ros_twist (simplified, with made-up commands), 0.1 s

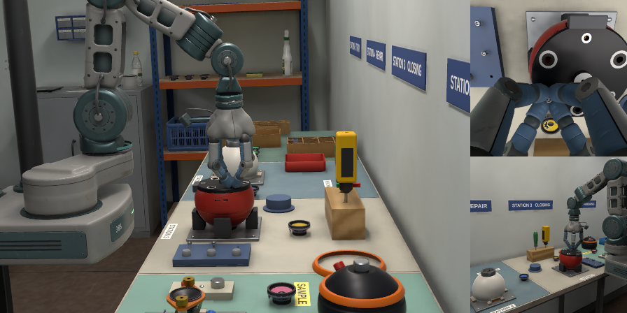R 381 183 131, 0 0 -100, 70 71 0, 5, tips 0 -12 157, 12 0 157, 0 13 157, -12 0 157. Base. Camera 508 -1192 467, -8 98 -20, 100 8 -4

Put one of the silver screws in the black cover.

twist: {linear: {x: 0.000, y: 0.000, z: 0.000}, angular: {x: 0.00, y: 0.00, z: 0.00}}
gripper: {position: 0.011}
thumb: {thumb_x: 0.000, thumb_y: -0.023, thumb_z: -0.001}
index: {index_x: 0.024, index_y: 0.000, index_z: 0.000}
middle: {middle_x: 0.000, middle_y: 0.025, middle_z: 0.000}
ring: {ring_x: -0.025, ring_y: 0.000, ring_z: 0.000}
cmd_vel: {linear: {x: 0.000, y: 0.000}, angular: {z: 0.00}}
